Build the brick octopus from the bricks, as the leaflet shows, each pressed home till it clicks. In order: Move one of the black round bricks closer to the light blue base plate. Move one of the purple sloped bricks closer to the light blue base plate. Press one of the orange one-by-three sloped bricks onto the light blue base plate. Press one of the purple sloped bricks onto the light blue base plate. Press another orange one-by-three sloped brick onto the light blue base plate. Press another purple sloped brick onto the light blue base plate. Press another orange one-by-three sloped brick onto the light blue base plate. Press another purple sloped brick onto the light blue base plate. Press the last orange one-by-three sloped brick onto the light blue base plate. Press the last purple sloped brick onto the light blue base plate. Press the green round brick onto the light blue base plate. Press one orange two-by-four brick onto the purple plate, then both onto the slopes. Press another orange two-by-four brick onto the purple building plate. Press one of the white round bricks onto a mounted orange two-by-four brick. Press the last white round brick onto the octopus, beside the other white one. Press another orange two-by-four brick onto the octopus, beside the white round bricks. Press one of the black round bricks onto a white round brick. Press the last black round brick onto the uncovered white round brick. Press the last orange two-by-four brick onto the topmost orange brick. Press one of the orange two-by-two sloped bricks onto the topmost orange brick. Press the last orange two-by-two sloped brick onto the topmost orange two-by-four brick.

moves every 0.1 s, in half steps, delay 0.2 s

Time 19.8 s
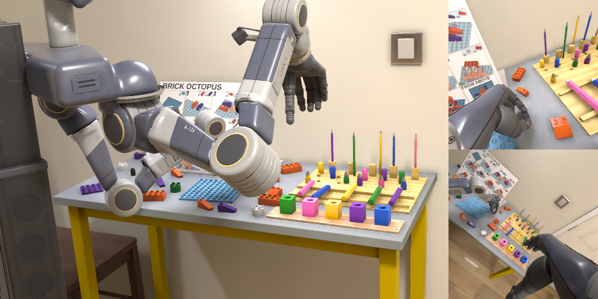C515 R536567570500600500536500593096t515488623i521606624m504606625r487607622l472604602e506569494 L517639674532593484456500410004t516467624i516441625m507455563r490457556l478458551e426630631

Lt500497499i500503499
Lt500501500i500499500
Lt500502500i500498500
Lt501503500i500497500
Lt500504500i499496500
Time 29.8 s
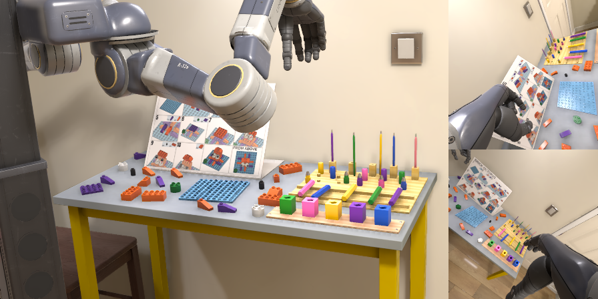C515 R536540570500600500536500593096t515488623i520606624m504596625r487601622l472603603e506542494 L447567702500600500409500459014t515474624i515432626m506456574r490460566l479461560e349542693

Ri498500500m502484465r503475452l505460452
hold
Rl500501483
Rl501500498
Rr500500499l501500498 B500500502
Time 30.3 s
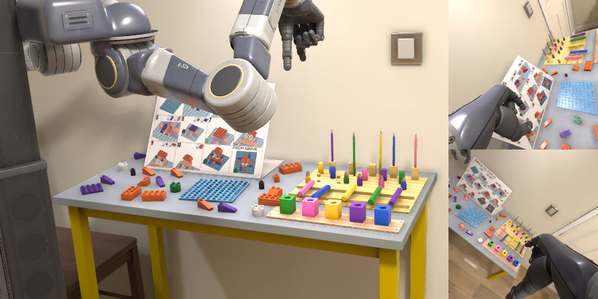C515 R536540570500600500536500593072t515488623i515605624m506544575r490540568l478538563e506542494 L447567702500600500409500459014t515474624i515432626m506456574r490460566l479461560e349542693

B501501509
B502503520
B503504531
B503505541
B504506549
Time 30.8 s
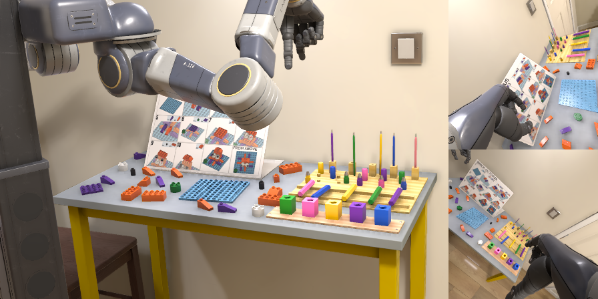C515 R536540576500600500532500595072t515488623i515606624m506544575r490540566l479539560e509542498 L442567704500600500411500455014t515474624i515432626m506456574r490460566l479461560e345542692

B505508557
B506509563
B506509569
B506509573
B506510576
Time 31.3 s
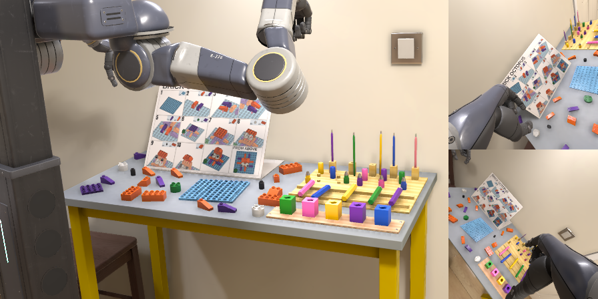C515 R535540604500600500514500599072t515488623i515606624m506544575r490540566l479539560e523542524 L418567713500600500421500439014t515474624i515432626m506456574r490460566l479461560e324542682

B506510578
B506510578
B507510576
B507510573
B506509569
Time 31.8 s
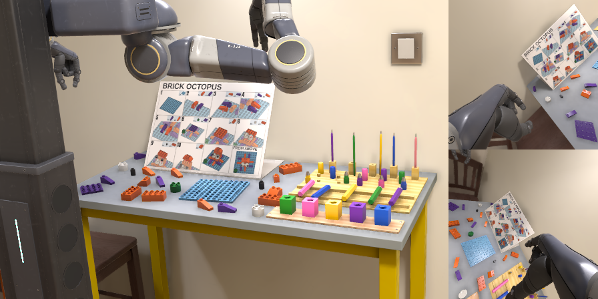C515 R521540647500600500485500599072t515488623i515606624m506544575r490540566l479539560e534542566 L378567716500600500442500419014t515474624i515432626m506456574r490460566l479461560e297542659

B505508563
B505508556
B504507548
B503505540
B502503530
